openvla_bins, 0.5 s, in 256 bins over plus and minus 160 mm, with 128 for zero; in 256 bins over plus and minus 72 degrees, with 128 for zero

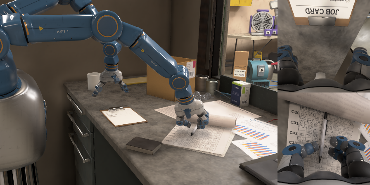R 213 119 1159, 33 79 52, 92 -16 -35, 22, tips 0 -23 108, 15 21 110, -15 21 110. L -136 -5 1446, -8 90 44, -88 14 -45, 115, tips 0 79 111, 15 -79 113, -15 -77 113. Camera 464, 1 -96 -27

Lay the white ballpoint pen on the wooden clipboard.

128 138 131 128 128 128 49 128 128 128 128 128 128 128 128 128 69 67 165 113 152 132 255 128 131 125 129 125 125 128 125 124
